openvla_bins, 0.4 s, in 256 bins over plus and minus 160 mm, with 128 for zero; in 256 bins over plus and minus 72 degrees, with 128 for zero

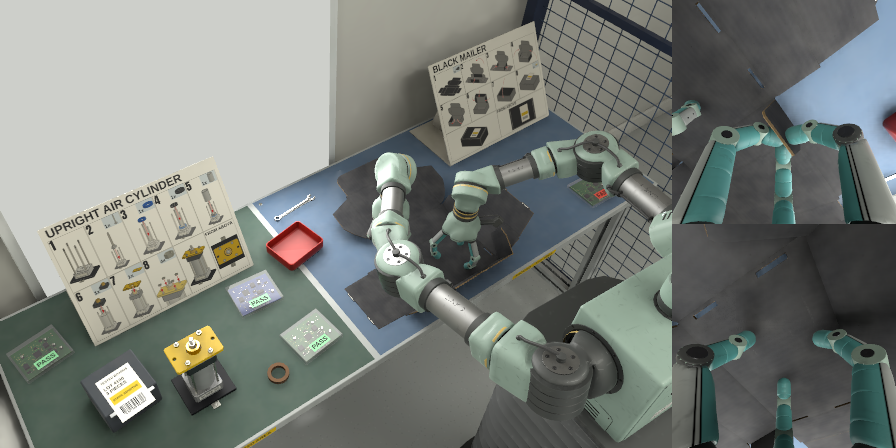R 308 75 1683, -2 67 74, -42 67 -61, 73, tips 0 -45 147, 39 22 146, -39 22 146. L 131 36 1657, -2 66 75, -87 36 -34, 1, tips 0 10 132, 5 -5 133, -6 -5 132. Base. Camera 1318, 2 -67 -75

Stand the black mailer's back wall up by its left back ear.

128 128 128 128 128 128 141 128 128 128 128 129 129 128 129 129 145 147 110 130 127 129 0 128 128 128 128 128 128 128 128 128 128 128 128
